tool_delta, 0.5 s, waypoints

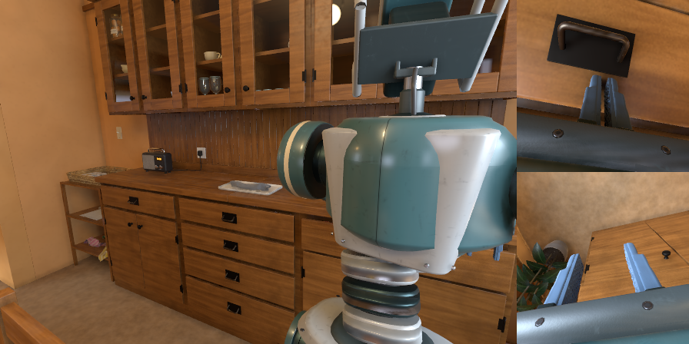R 625 402 740, 0 100 0, -87 0 49, 50. L 486 501 1042, 41 54 73, -87 0 49, 6. Base. Camera 599, -1 20 98, 100 3 0

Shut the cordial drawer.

R500500501500500500500 L495500510500498500502 B500500500
